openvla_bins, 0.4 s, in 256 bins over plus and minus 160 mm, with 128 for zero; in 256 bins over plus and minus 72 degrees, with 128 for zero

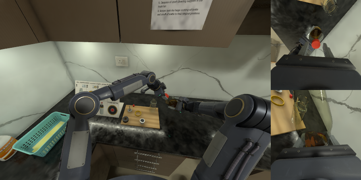R 300 106 745, -40 -1 92, 44 -88 18, 74. L 201 33 624, 62 45 65, -8 -78 62, 50. Base. Camera 679, 0 -80 -59

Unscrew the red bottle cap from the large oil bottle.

128 128 128 128 128 128 165 134 133 134 128 128 128 116 128 128 128
